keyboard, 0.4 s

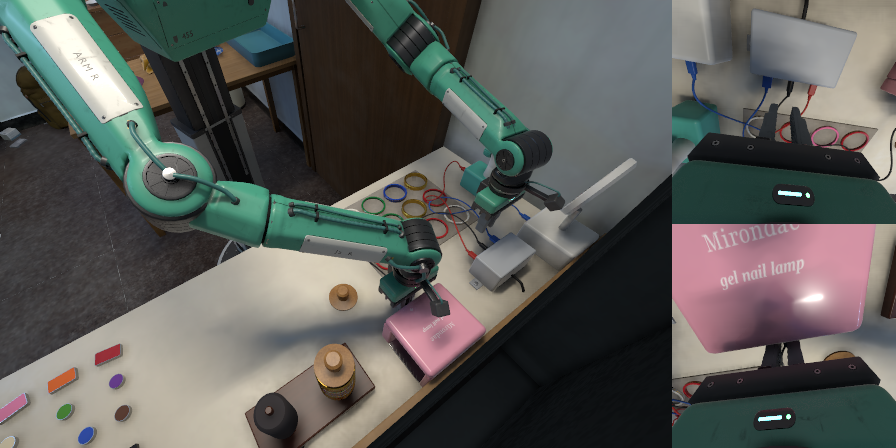R 116 639 293, 2 100 -2, -84 0 -54, 9. L 324 584 459, 0 100 0, -83 0 -56, 19. Base. Camera 1479, -4 78 63, 100 5 0

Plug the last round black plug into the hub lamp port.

R> a1 f2 w4 i2 j2 x9
